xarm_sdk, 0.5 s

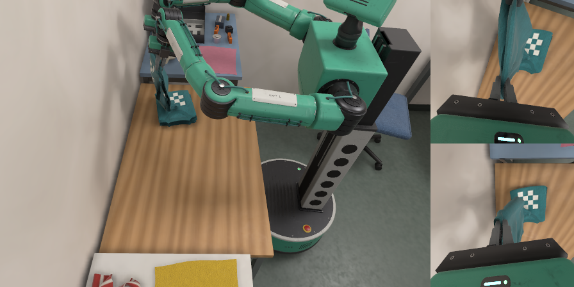R 775 -156 312, 23 15 -96, -92 -29 -27, 4. L 725 -16 310, 27 2 -96, -92 -28 -27, 8. Base. Camera 457 945 999, 1 -65 -76, -100 -8 5
right.set_servo_cartesian([774.7, -155.5, 312.3, -164.5, 4.0, -71.3])
right.set_gripper_position(30)
left.set_servo_cartesian([724.9, -16.0, 309.9, -164.6, -3.5, -73.9])
left.set_gripper_position(61)
base.move(0.0, 0.0, 0.0)

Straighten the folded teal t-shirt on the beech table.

right.set_servo_cartesian([742.1, -136.7, 380.2, -164.5, 4.2, -77.7])
right.set_gripper_position(3)
left.set_servo_cartesian([707.6, 6.5, 377.1, -164.6, -3.2, -80.0])
left.set_gripper_position(56)
base.move(0.0, 0.2, 0.0)
